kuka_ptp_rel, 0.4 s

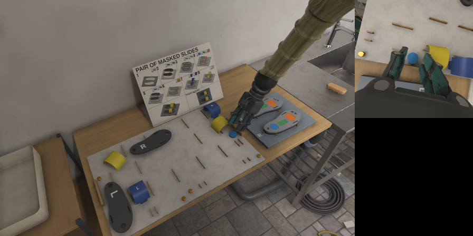R joints 158 35 -44 118 37 -33 -135, 489 -598 78, 30 34 -89, 75 -66 0, 40. Torso joints 651. Base. Camera 392 133 853, 33 -62 -71, -91 -41 -7

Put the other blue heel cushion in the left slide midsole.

PTP_REL {A1 -0.86, A2 2.15, A3 2.62, A4 1.21, A5 3.45, A6 5.67, A7 1.73}
